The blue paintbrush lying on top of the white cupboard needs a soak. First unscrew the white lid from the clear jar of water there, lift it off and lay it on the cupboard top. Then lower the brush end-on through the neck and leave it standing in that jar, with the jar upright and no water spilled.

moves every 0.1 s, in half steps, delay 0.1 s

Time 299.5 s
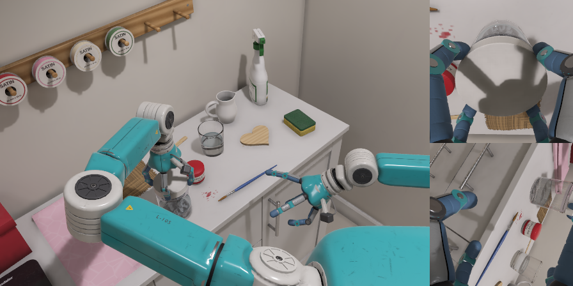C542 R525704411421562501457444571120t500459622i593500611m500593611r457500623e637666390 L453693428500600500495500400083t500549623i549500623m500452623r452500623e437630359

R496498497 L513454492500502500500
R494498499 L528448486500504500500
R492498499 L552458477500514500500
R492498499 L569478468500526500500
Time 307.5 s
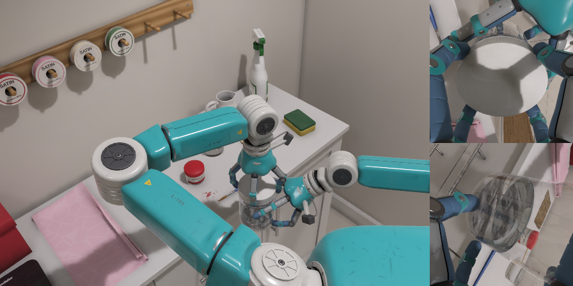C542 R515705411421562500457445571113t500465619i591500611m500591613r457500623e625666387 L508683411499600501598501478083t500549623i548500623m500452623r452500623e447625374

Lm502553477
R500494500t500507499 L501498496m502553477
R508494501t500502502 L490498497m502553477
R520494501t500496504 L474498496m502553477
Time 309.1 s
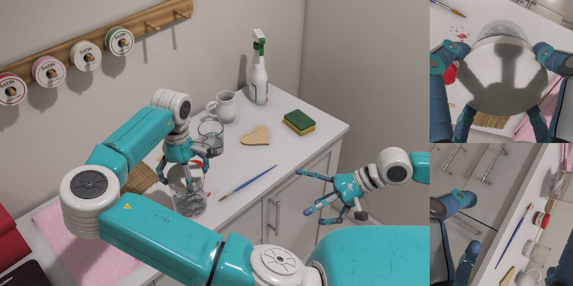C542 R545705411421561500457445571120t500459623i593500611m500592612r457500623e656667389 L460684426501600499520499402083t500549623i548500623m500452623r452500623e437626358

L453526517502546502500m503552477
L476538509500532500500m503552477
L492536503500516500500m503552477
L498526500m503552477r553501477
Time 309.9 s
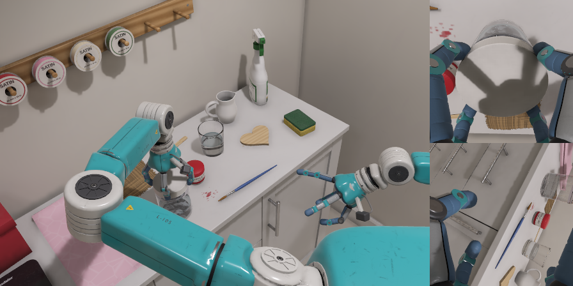C542 R545705411421561500457445571120t500459623i593500611m500592612r457500623e656667389 L453693429500600500495500400083t500549623i548500623m500452623r452500623e437630359

Li446501476m503552477r553501477
Li446501476m503552477
Li446501476m503552477r552501477
Li446501476m503552477r552501477
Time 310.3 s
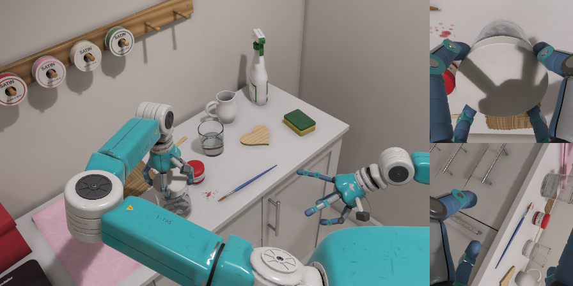C542 R545705411421561500457445571120t500459623i593500611m500592612r457500623e656667389 L453693429500600500495500400083t500549623i548500623m500452623r452500623e437630359

R498498502 Lt500465491i446501476m504552477r552501478
R497498504 Li446501476m504552477r552501478
Li446501476m504552477r552501478
Li446501476m504552477r552501478
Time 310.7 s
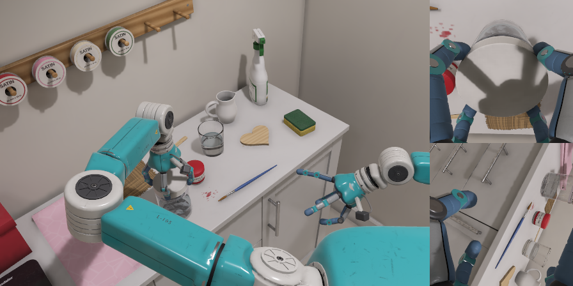C542 R545705411421561500457445571120t500459623i593500611m500592612r457500623e656667389 L453693429500600500495500400083t500549623i548500623m500452623r452500623e437630359

Li446501476m504552477r552501478
Li446501476m504552477r552501478
L500514498498496500500i446501476m504552477r552501478
L500514498498486500500i446501476m504552477r552501478
L500514498500472500500i446501476m504552477r552501478
L500514498500460500500i446501476m504552477r552501478
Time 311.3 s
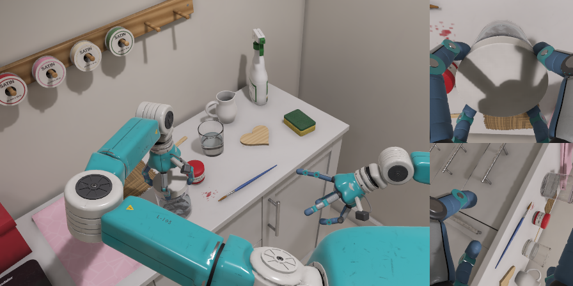C542 R545705411421561500457445571120t500459623i593500611m500592612r457500623e656667389 L453693429500600500502500400083t500549623i548500623m500452623r452500623e437630359

L500514498498446500500i446501476m504552477r552501478e502498502
L500514498498430500500i446501476m504552477r552501478e503498507
L500514498498418500500i446501476m504552477r552501478e502500502
L500514498498410500500i446501475m504552477r552501478e501502504
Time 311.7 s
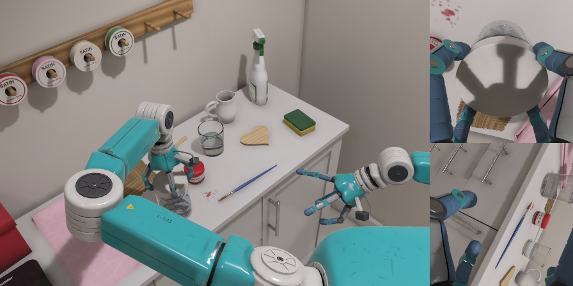C542 R545705411421561500457445571120t500459623i593500611m500592612r457500623e656667389 L453693429500600501545501411083t500549623i548500623m500452623r452500623e437629359

L500514498498404500500i446501475m504552477r552501478
L500514498498400500500i446501476m504552477r552501478
L501514496498400500500i446501476m504552477r552501478
L500514498498400500500i446501476m504552477r552501478
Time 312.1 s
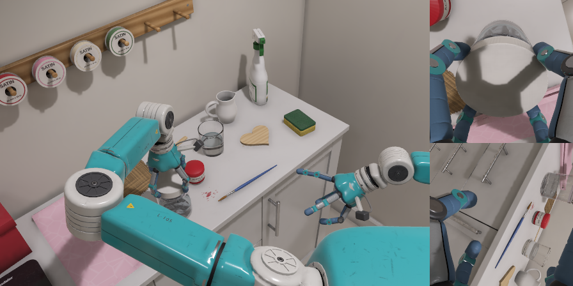C542 R545705411421561500457445571120t500459623i593500611m500592612r457500623e656667389 L453693429500600501592500461083t500549623i548500623m500452623r452500623e437628359

L500514498498402498500i446501476m504552477r551501478
L501514496498400498500i446501475m504552477r551501478
L501514496498402500500i446501476m504552477r551501479
L500514498498402500500i446501477m504552478r551501479e503498507
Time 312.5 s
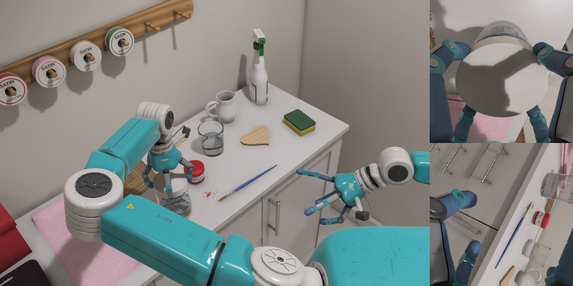C542 R545705411421561500457445571120t500459623i593500611m500592612r457500623e656667389 L453693428500600501595500532083t500549623i548500623m500452623r452500623e437628359

L500514498498400498500i446501477m504552478r551501479e502498502
L500514498498400498500i446501476m504552477r551501479e502498502
L500514498498400498500i446501476m504552477r551501479
L500514498498400498500i446501476m504552477r551501479
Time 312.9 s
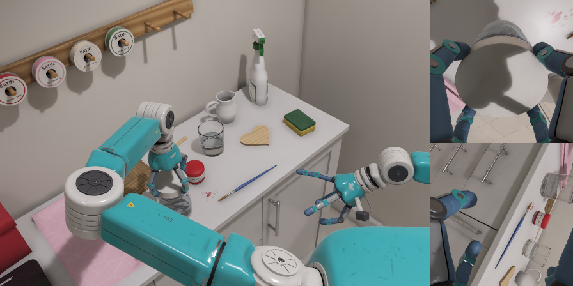C542 R545705411421561500457445571120t500459623i593500611m500592612r457500623e656667389 L453693428499600500549500587083t500549623i548500623m500452623r452500623e437627359

L500514498498402498500i446501476m504552477r551501479
L500514498498402498500i446501476m505552477r551501479
L500514498500400500500i446501477m505552478r551501479
L500514498500402500500i446501477m505552477r551501479
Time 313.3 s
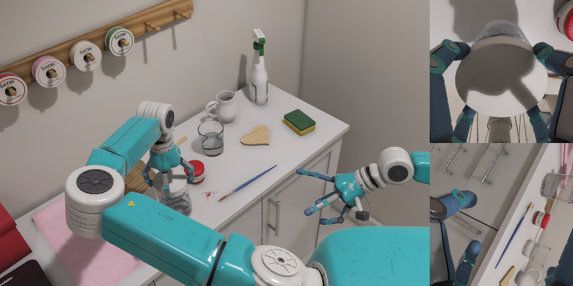C542 R545705411421561500457445571120t500459623i593500611m500592612r457500623e656667389 L453693428500600500479500598083t500549623i548500623m500452623r452500623e438627359

L500514498498402498500i446501477m505552477r551501479
L500514498498400498500i446501477m505552477r551501479
L500514498500400498500i446501477m505552477r551501479
L500514498500400500500i446501477m505552477r551501479
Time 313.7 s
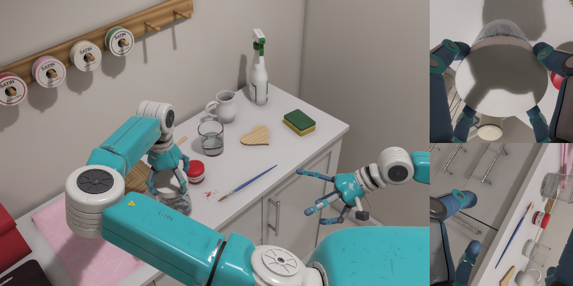C542 R545705411421561500457445571120t500459623i593500611m500592612r457500623e656667389 L453693428500600500419500559083t500549623i548500623m500452623r452500623e438627359

L500514498500406500500i446501477m505552477r551501479e502496502
L500514498500414500500i446501476m505552477r551501479
L500514498500424498500i446501476m505552477r550501479
R498500500 L500514498500436498500i446501477m505552478r550501480
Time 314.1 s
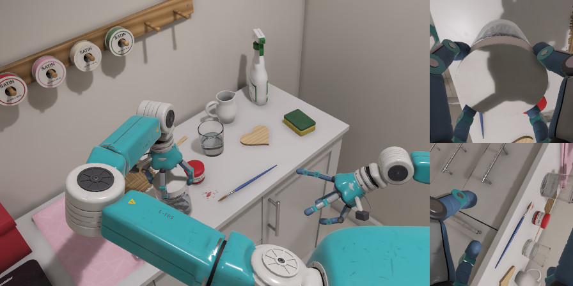C542 R545705411421561500457445571120t500459623i593500611m500592612r457500623e656667389 L453693429500600500400500497083t500549623i548500623m500452623r452500623e438626360

L500514498500450500500i446501476m505552477r550501479
L500514498500464500500i446501476m505552477r550501479
L500508498500478500500i446501476m505552477r550501479
L501500496i446501477m505552478r550501480
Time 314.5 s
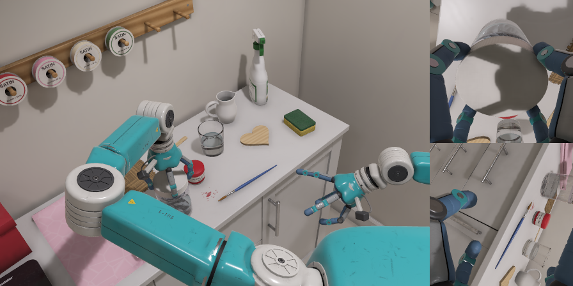C542 R545705411421561500457445571120t500459623i593500611m500592612r457500623e656667389 L453693429500600500406500465083t500549623i548500623m500452623r452500623e438626360

L500486498500496500500i446501476m505552477r550501479
L500470498i446501476m505552477r550501480
L500460498i446501476m505552477r550501479
L500460498i446501477m505552478r550501480
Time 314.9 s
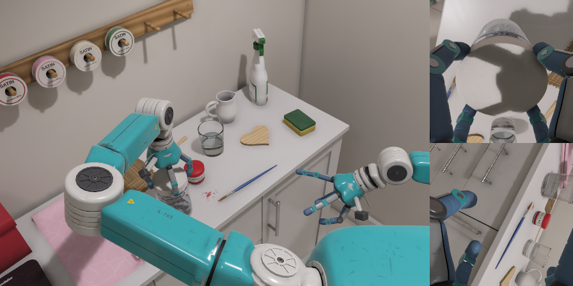C542 R545705411421561500457445571120t500459623i593500611m500592612r457500623e656667389 L453689429500600500407500463083t500549623i548500623m500452623r452500623e438625359

L500470498i446501477m505552478r550501480
Li446501476m505552477r550501479
Li446501476m505552477r550501480
Li446501476m505552477r550501480
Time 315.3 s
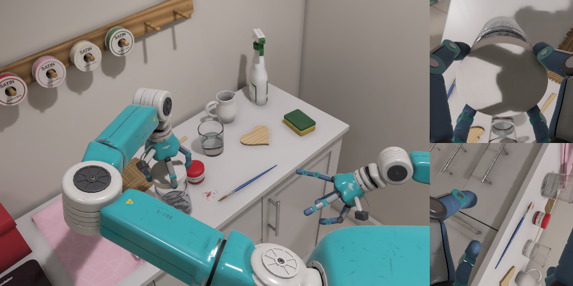C542 R545705411421561500457445571120t500459623i593500611m500592612r457500623e656667389 L453684429500600500407500462083t500549623i548500623m500452623r452500623e438624358

Li446501477m505552478r550501480
Li446501476m505552477r550501480
Li446501476m506552477r550501480
Li446501476m506552477r550501480
Li446501476m506552477r550501480
Li446501476m506552477r550501480
Li446501476m506552477r550501480
Li446501476m506552477r550501480
L502498500i446501476m506552477r550501480
L512498512500504500500i446501476m506552477r549501480
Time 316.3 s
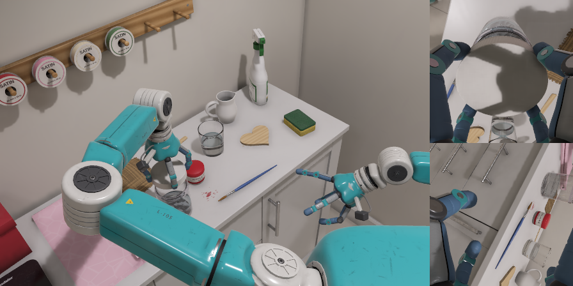C542 R545705411421561500457445571120t500459623i593500611m500592612r457500623e656667389 L454684429500600500407500462083t500549623i548500623m500452623r452500623e438624359

L528496528500510500500i446501476m506552477r549501480
L548496547500520500500i446501476m506552477r549501480
L563496564500528500500i446501476m506552477r549501480
L572494571502534500500i446501476m506552477r549501480e553508579
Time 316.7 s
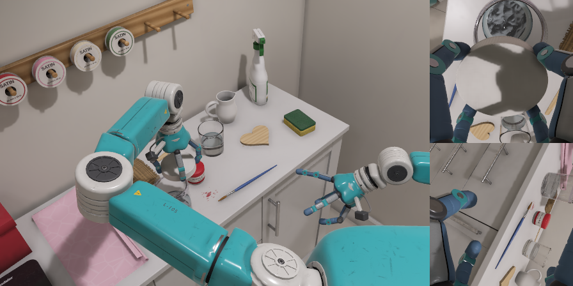C542 R545705411421561500457445571120t500459623i593500611m500592612r457500623e656667389 L463684439500600499403500476083t500549623i548500623m500452623r452500623e444626370

L576494576502538500500i446501476m506552477r549501480
L578494576502542500500i446501476m506552477r549501480
L576498574500542500500i446501476m506552477r549501480
L572514571500542500500i446501476m506552477r549501480
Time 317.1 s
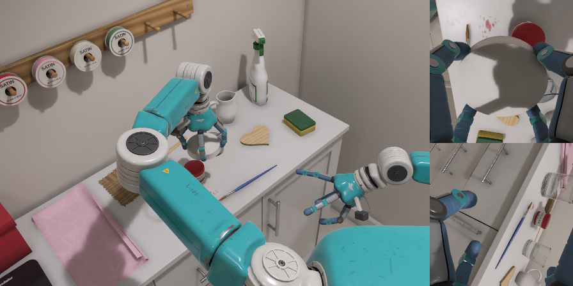C542 R545705411421561500457445571120t500459623i593500611m500592612r457500623e656667389 L479684456500600499400500506083t500549623i548500623m500452623r452500623e459629387

L564536562502540500500i446501476m506552477r549501480
L541566538502536500500i446501476m506552477r549501480
L518592517502532500500i446501476m506552477r549501480
L503602505502522500500i446501477m506552478r549501481
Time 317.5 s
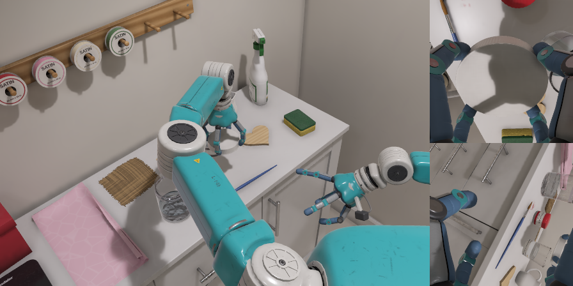C542 R545705411421561500457445571120t500459623i593500611m500592612r457500623e656667389 L489698466500600500406500534083t500549623i548500623m500452623r452500623e471638396

L500602500502512500500i446501477m506552478r549501481
L500584498i446501476m506552477r549501481
L498562498500502500500i446501476m506552478r549501481
L498540498i446501476m506552477r549501481
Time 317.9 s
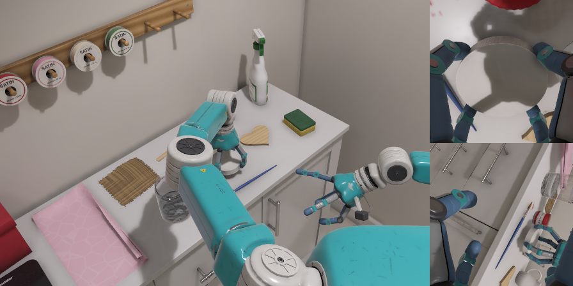C542 R545705411421561500457445571120t500459623i593500611m500592612r457500623e656667389 L489717466500600500408500539083t500549623i548500623m500452623r452500623e474648397

L500526498i446501476m506552477r549501481
L500512498i446501476m506552477r549501481
L500502498i446501476m507552477r549501481
Li446501476m507552477r549501481
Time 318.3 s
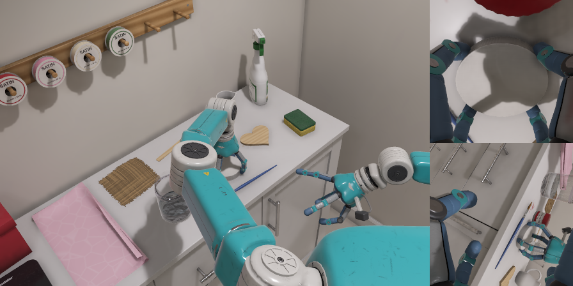C542 R545705411421561500457445571120t500459623i593500611m500592612r457500623e656667389 L489721466500600500408500539083t500549623i548500623m500452623r452500623e475650397

Li446501476m507552477r548501481
Lt500473495i456501486m502542487r539501489
Lt500490500i484500499m502515499r514500499
Lt500501500i501500500m500499500r499500500
Lt500502500i502500500m500498500r498500500
Lt500503500i502500500m500498500r497500500
Lt500504500i503500500m500497500r497500500
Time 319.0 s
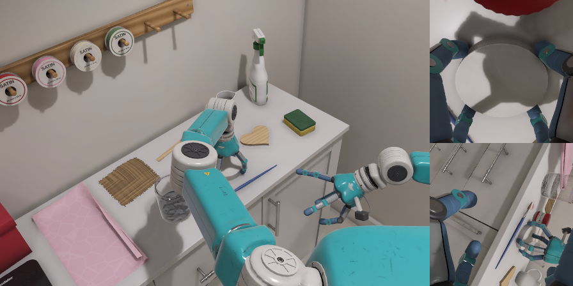C542 R545705411421561500457445571120t500459623i593500611m500592612r457500623e656667389 L489721466500600500408500540089t500552623i551500623m500449623r449500623e475650397

Lt500506500i506500500m500494500r494500500
Lt500504500m500495500r496500500
hold
Li501500500
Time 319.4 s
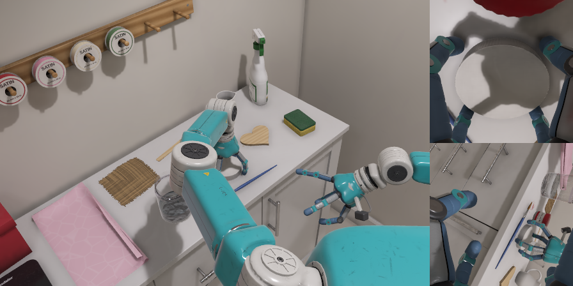C542 R545705411421561500457445571120t500459623i593500611m500592612r457500623e656667389 L489721466500600500408500539099t500557623i557500623m500444623r444500623e475650397

L500494498
L500480498
L500464498
L500456498
L500460500
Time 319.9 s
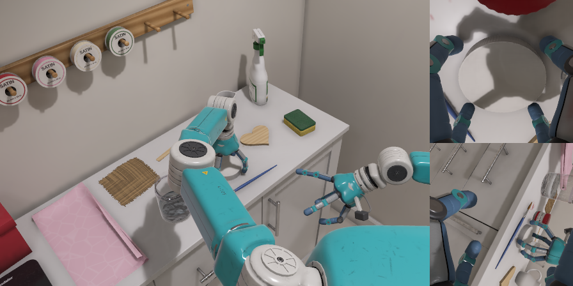C542 R545705411421561500457445571120t500459623i593500611m500592612r457500623e656667389 L489717466500600500408500539099t500557623i557500623m500444623r444500623e473647397

L500476498
L500490498
hold
hold
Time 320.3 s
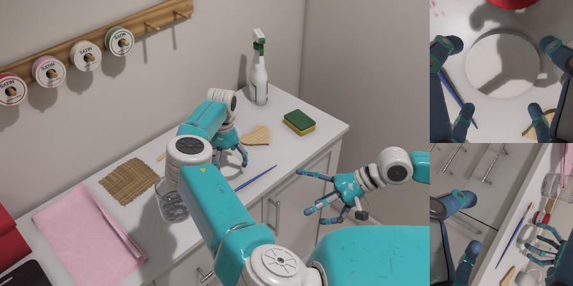C542 R545705411421561500457445571120t500459623i593500611m500592612r457500623e656667389 L489713466500600500408500539099t500557623i557500623m500444623r444500623e473645397

hold
L505492495500512500500t500495500i496500500m500504500r505500500
L512488490502528500500t500487500i488500500m500512500r513500500
L516484484502548500500i488500500m500512500
L519484481500564500500i488500500m500512500r513500500
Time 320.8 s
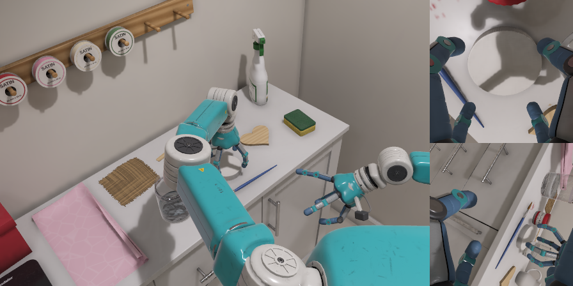C542 R545705411421561500457445571120t500459623i593500611m500592612r457500623e656667389 L490711465500600500415500552085t500549623i550500623m500451623r452500623e471644396

L521486481500574500500t500496500i488500500m500512500r512500500
L521486481500578500500t500497500i488500500m500512500r512500500
L523488483500578500500t500495500i488500500m500512500r512500500
L522488485500578500500t500489500i488500500m500512500r512500500
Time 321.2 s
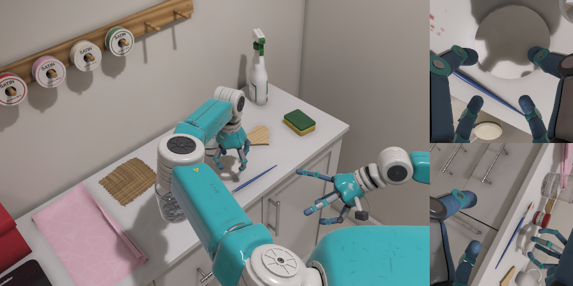C542 R545705411421561500457445571120t500459623i593500611m500592612r457500623e656667389 L495709461500600500456500590065t500542623i536500623m500464623r465500623e469643395

L522488487500578500500t500488500i488500500m500512500r510500500
L522490489500578500500t500488500i495500500m500505500r505500500
L524490491502580500500t500491500i497500500m500503500
L524492491502580500500t500491497i485500495m500514495r514500495
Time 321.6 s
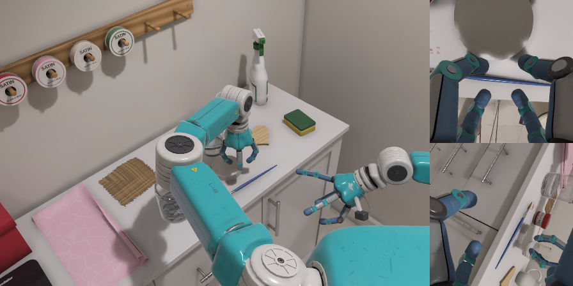C542 R545705411421561500457445571120t500459623i593500611m500592612r457500623e656667389 L500707459500600500514500599041t500529623i526500623m500475623r475500623e469642395

L523492493500578500500t500497500i497500500m500502500r502500500
L525494496500578500500t500492497i490500496m500510496r510500496
L527494498500580500500t500484493i481500489m500519489r519500490
L528496500500580500500t500500501i504500502m500496502r496500502
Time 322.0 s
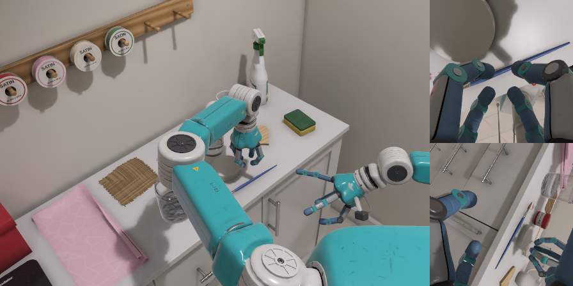C542 R545705411421561500457445571120t500459623i593500611m500592612r457500623e656667389 L506706458500600500567500574023t500520621i516500621m500483621r484500620e471642396

L528496502500578500500i510500504
L528498504502578500500i514500506r486500506
L529500506502576500500
L529500508500570500500
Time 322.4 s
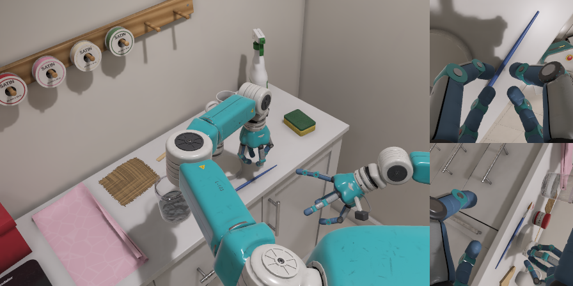C542 R545705411421561500457445571120t500459623i593500611m500592612r457500623e656667389 L512706459500600500597500524030t500522623i521500623m500479623r479500623e475643398

L523500507500556500500m500499500
L518500505500538500500
L508500501500520500500
hold
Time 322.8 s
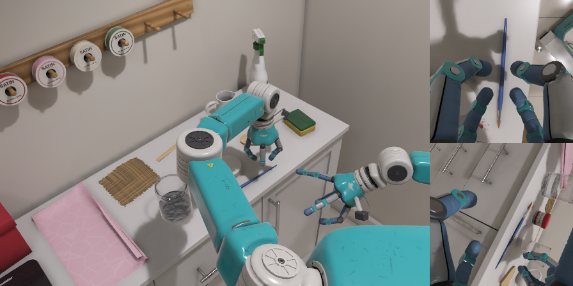C542 R545705411421561500457445571120t500459623i593500611m500592612r457500623e656667389 L517707461500600500599500487031t500522623i522500623m500478623r478500623e479644400

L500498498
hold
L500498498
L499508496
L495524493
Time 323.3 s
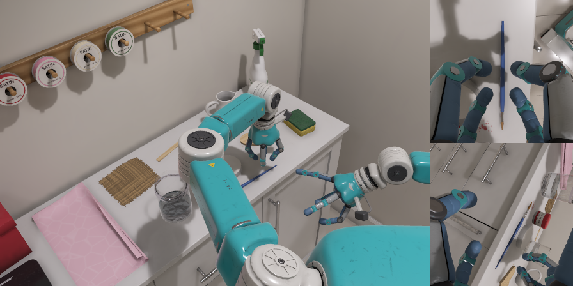C542 R545705411421561500457445571120t500459623i593500611m500592612r457500623e656667389 L517707461500600500599500486031t500522623i523500623m500478623r477500623e479645400

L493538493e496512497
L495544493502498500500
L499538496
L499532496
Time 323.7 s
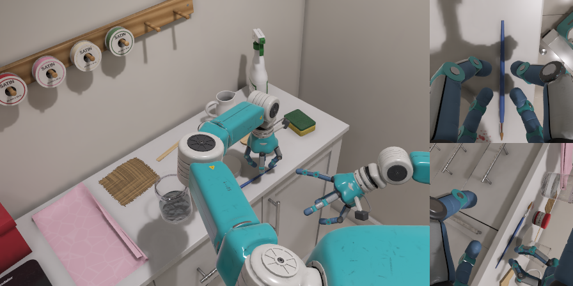C542 R545705411421561500457445571120t500459623i593500611m500592612r457500623e656667389 L516716460500600500599500487031t500522623i523500623m500478623r477500623e479648399

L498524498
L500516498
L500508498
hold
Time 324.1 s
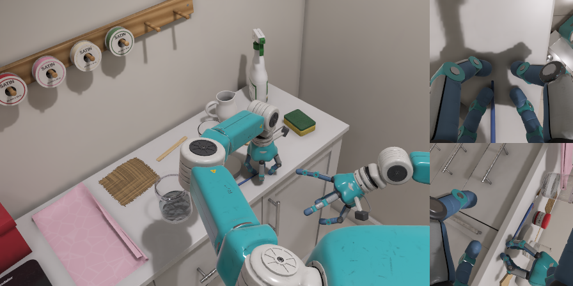C542 R545705411421561500457445571120t500459623i593500611m500592612r457500623e656667389 L515721460500600501599500487031t500522623i523500623m500478623r477500623e479650399

hold
L500488498
L497472495502502502500
L482464487507502505500
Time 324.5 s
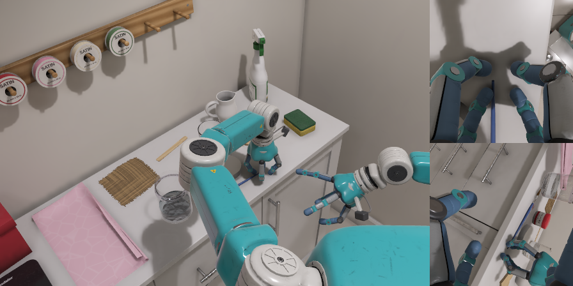C542 R545705411421561500457445571120t500459623i593500611m500592612r457500623e656667389 L515719459499600501599501486032t500522623i523500623m500477623r477500623e478649399

L465470475513502508500
L454484469513504508500
L452496469509504507500
L465512479505502505500
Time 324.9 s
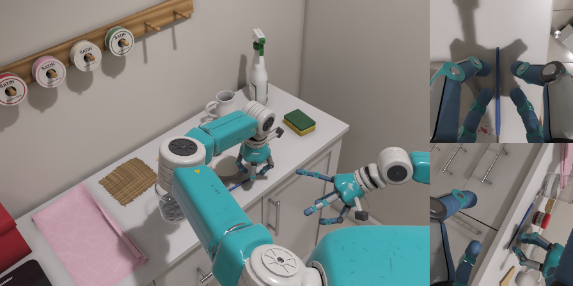C542 R545705411421561500457445571120t500459623i593500611m500592612r457500623e656667389 L506716454493599509598508484032t500522623i523500623m500477623r477500623e467644394

L477522489
L488524496
L496520499
hold
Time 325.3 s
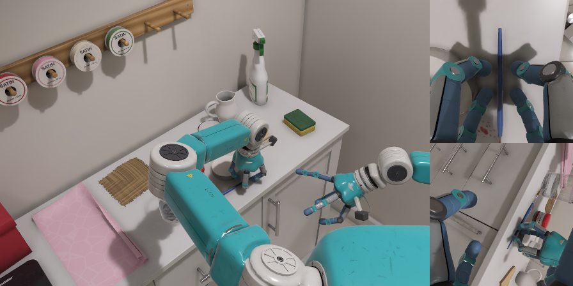C542 R545705411421561500457445571120t500459623i593500611m500592612r457500623e656667389 L503721453493599510598509484031t500522623i523500623m500477623r477500623e465646392

L500502498t500501500
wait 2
Lt500496500i495500500m500505500r504500500
hold
Li495500500m500506500
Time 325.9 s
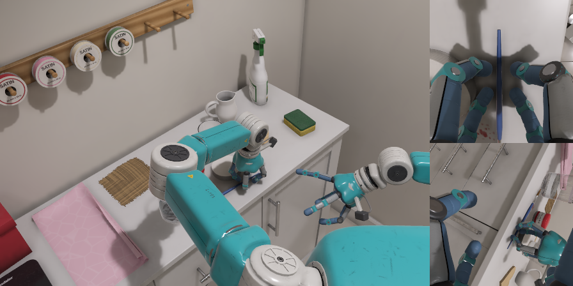C542 R545705411421561500457445571120t500459623i593500611m500592612r457500623e656667389 L503721452493599510598509484026t500519623i520500623m500480623r480500623e465646392

Lt500496501i495500500m500506500r504500501
Li495500500m500506500r504500501
Lt500496501i495500500m500506500r504500501
L498502500t500495500i495500500m500506500r505500500
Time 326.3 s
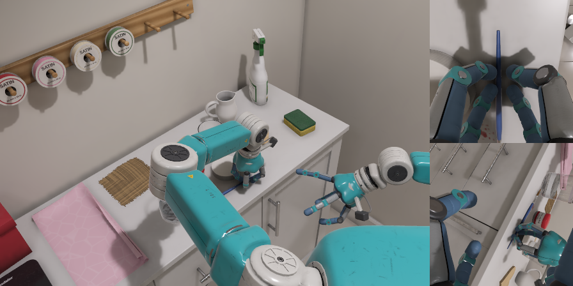C542 R545705411421561500457445571120t500459623i593500611m500592612r457500623e656667389 L504721452493599510598509484015t500515623i514500623m500487624r484500623e465646392

Lt500494500i495500500m500506500r506500500
Lt500494500i495500500m500506500r506500500
Lt500495500i494500500m500507499r505500500
Lt500499500i494500500m500502499r506500500
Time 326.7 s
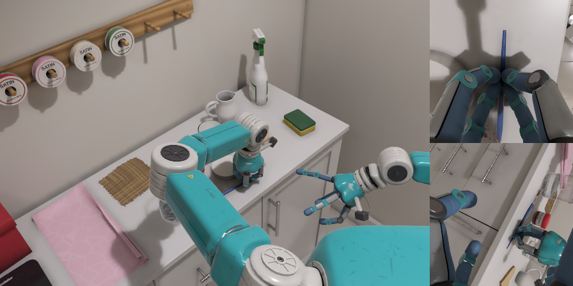C542 R545705411421561500457445571120t500459623i593500611m500592612r457500623e656667389 L503721453493599510598509484004t500509624i509500624m500492625r490500624e465646393

Li494500500r501500500
Lt500496498i495500497m500507496r505500497
Lt500492496i491500493m500513493r509500494
Lm500512494
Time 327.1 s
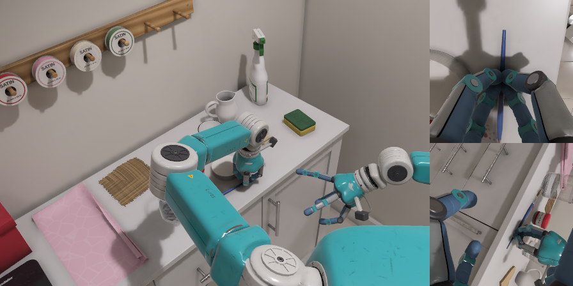C542 R545705411421561500457445571120t500459623i593500611m500592612r457500623e656667389 L503721453493599510598509484002t500507623i507500624m500492624r491500623e465646393

Lm500512494r510500495
Lt500493496i490500494m500513493r511500494
Lt500492495i488500493m500514492r512500493
Lt500491495i487500492m500516491r514500492
hold
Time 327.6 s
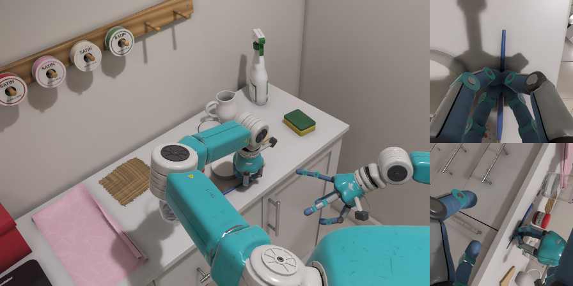C542 R545705411421561500457445571120t500459623i593500611m500592612r457500623e656667389 L503721453493599510598509484001t500507623i507500623m500493624r491500623e465646393

hold
L500492498
L500482500
L507470505
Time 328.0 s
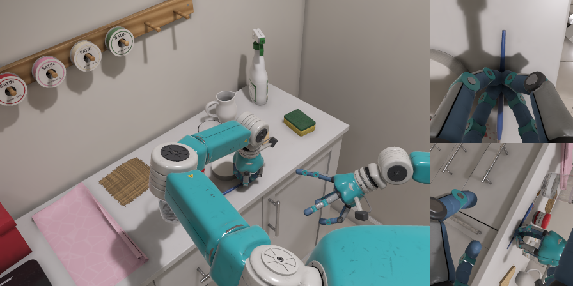C542 R545705411421561500457445571120t500459623i593500611m500592612r457500623e656667389 L503720453493599510598509484001t500507623i507500623m500493624r491500623e465646392

L517462509
L523464511
L520470513
L513482508
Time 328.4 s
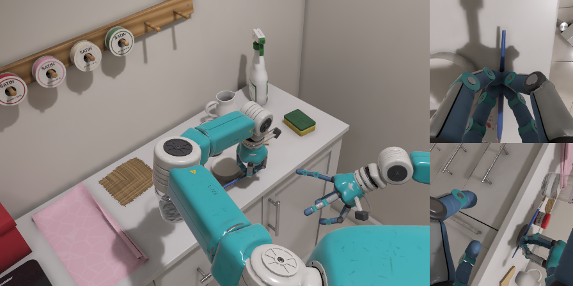C542 R545705411421561500457445571120t500459623i593500611m500592612r457500623e656667389 L507713455493599510598509484001t500507623i507500623m500493624r491500623e468643394

hold
hold
hold
L499480496503500496500
L499458494505502491500
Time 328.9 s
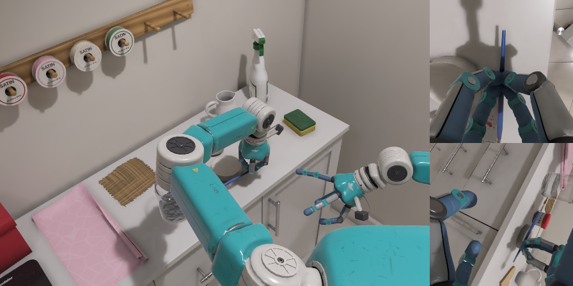C542 R545705411421561500457445571120t500459623i593500611m500592612r457500623e656667389 L508712456493599510598509484001t500507623i507500623m500493624r491500623e468642394

L499432490509506481500
L498410484512508473500
L493394479517510466500
L487386476518510460500
